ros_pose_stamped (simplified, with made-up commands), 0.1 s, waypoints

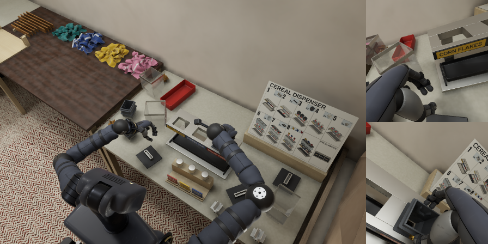R 647 -56 219, 0 1 -100, 100 -3 0, 63, tips 15 9 124, 24 86 125, 6 88 125, -10 43 56, -22 42 51. L 534 295 119, 9 -34 -94, -99 -16 -4, 21, tips 15 -29 124, 23 -64 125, 6 -65 125, -10 -40 66, -22 -39 60. Base. Camera -66 -384 1337, 49 38 -78, 57 -82 -5
right_pose: {position: {x: 0.6469, y: -0.0558, z: 0.2191}, orientation: {x: -0.719, y: -0.695, z: -0.004, w: 0.002}}
right_gripper: {position: 0.0630}
right_thumb: {thumb_x: 0.0146, thumb_y: 0.0089, thumb_z: 0.1244}
right_index: {index_x: 0.0237, index_y: 0.0863, index_z: 0.1253}
right_middle: {middle_x: 0.0063, middle_y: 0.0876, middle_z: 0.1254}
right_ring: {ring_x: -0.0103, ring_y: 0.0431, ring_z: 0.0555}
right_little: {little_x: -0.0221, little_y: 0.0422, little_z: 0.0505}
left_pose: {position: {x: 0.5342, y: 0.2954, z: 0.1192}, orientation: {x: 0.747, y: -0.641, z: 0.146, w: 0.100}}
left_gripper: {position: 0.0208}
left_thumb: {thumb_x: 0.0149, thumb_y: -0.0287, thumb_z: 0.1242}
left_index: {index_x: 0.0233, index_y: -0.0642, index_z: 0.1254}
left_middle: {middle_x: 0.0062, middle_y: -0.0649, middle_z: 0.1255}
left_ring: {ring_x: -0.0098, ring_y: -0.0400, ring_z: 0.0661}
left_little: {little_x: -0.0217, little_y: -0.0387, little_z: 0.0597}
base: {forward: 0.0000, left: 0.0000, turn_left: 0.000}

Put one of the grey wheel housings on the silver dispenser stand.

right_pose: {position: {x: 0.6469, y: -0.0557, z: 0.2192}, orientation: {x: -0.716, y: -0.698, z: -0.002, w: -0.001}}
right_gripper: {position: 0.0769}
right_thumb: {thumb_x: 0.0146, thumb_y: 0.0009, thumb_z: 0.1244}
right_index: {index_x: 0.0237, index_y: 0.0929, index_z: 0.1253}
right_middle: {middle_x: 0.0063, middle_y: 0.0926, middle_z: 0.1254}
right_ring: {ring_x: -0.0103, ring_y: 0.0421, ring_z: 0.0595}
right_little: {little_x: -0.0221, little_y: 0.0412, little_z: 0.0535}
left_pose: {position: {x: 0.5342, y: 0.2954, z: 0.1194}, orientation: {x: 0.744, y: -0.643, z: 0.151, w: 0.102}}
left_gripper: {position: 0.0211}
left_thumb: {thumb_x: 0.0141, thumb_y: -0.0284, thumb_z: 0.1242}
left_index: {index_x: 0.0238, index_y: -0.0649, index_z: 0.1254}
left_middle: {middle_x: 0.0062, middle_y: -0.0647, middle_z: 0.1254}
left_ring: {ring_x: -0.0099, ring_y: -0.0399, ring_z: 0.0657}
left_little: {little_x: -0.0215, little_y: -0.0386, little_z: 0.0597}
base: {forward: 0.0000, left: 0.0000, turn_left: 0.001}
